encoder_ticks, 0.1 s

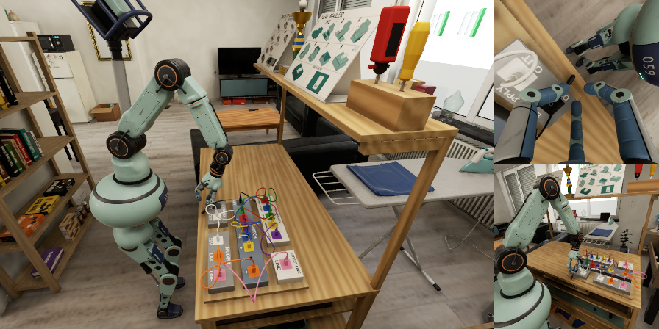R joints 18 32 120 -4 45 -129, 300 -120 909, -37 4 -93, -38 91 19, 27, tips 0 -22 146, 19 11 146, -19 10 146. Torso joints 316. Base. Camera 358 -978 1580, 13 86 -50, 99 -15 0
2252,2409,3419,2001,2561,577,27,0,-22,146,19,11,146,-19,10,146,316,0,0,2048

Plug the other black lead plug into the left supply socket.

2234,2422,3413,1958,2580,564,27,0,-21,146,19,11,146,-19,11,146,316,0,0,2048
